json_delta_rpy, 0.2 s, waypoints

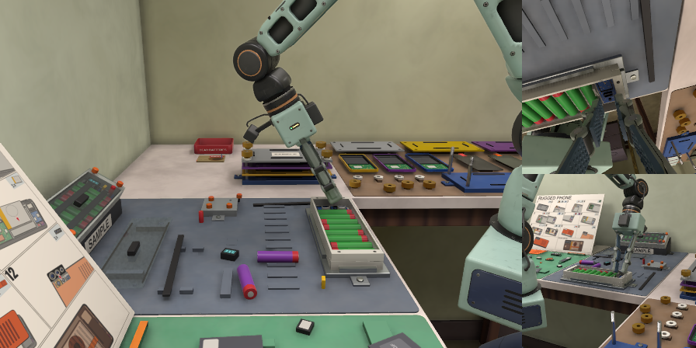R 372 57 883, -38 -33 -87, 66 -75 0, 20. Base. Camera -9 705 1146, 62 -72 -30, -76 -65 0

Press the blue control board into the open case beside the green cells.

{"arm": {"position": {"x": 1.1, "y": 1.2, "z": 3.0}, "rotation": {"roll": 4.7, "pitch": -5.7, "yaw": -0.2}}, "base": {"forward": -0.1, "left": 0.0, "turn_left": 0.0}}
